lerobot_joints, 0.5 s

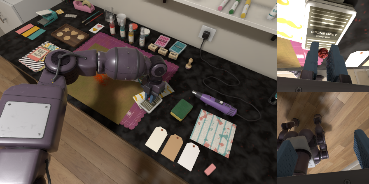R joints 58 120 7 130 -55 91 -126, 531 -306 304, 0 0 -100, 0 -100 0, 94. L joints 32 99 -4 85 110 -85 39, 633 576 63, -14 -23 -96, 62 -78 10, 17. Torso joints 63. Camera 486 187 726, 12 54 -83, 98 -20 1
{"right_j1.pos": 58.1, "right_j2.pos": 120.0, "right_j3.pos": 7.4, "right_j4.pos": 130.2, "right_j5.pos": -54.9, "right_j6.pos": 91.1, "right_j7.pos": -126.5, "right_grip.pos": 100, "left_j1.pos": 31.6, "left_j2.pos": 98.7, "left_j3.pos": -3.6, "left_j4.pos": 85.0, "left_j5.pos": 110.1, "left_j6.pos": -84.7, "left_j7.pos": 39.1, "left_grip.pos": 18, "t1.pos": 62.5}

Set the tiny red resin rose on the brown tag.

{"right_j1.pos": 58.2, "right_j2.pos": 119.9, "right_j3.pos": 7.3, "right_j4.pos": 130.2, "right_j5.pos": -54.9, "right_j6.pos": 91.2, "right_j7.pos": -126.4, "right_grip.pos": 100, "left_j1.pos": 50.3, "left_j2.pos": 92.0, "left_j3.pos": -13.7, "left_j4.pos": 102.7, "left_j5.pos": 95.5, "left_j6.pos": -85.5, "left_j7.pos": 62.2, "left_grip.pos": 13, "t1.pos": 62.6}
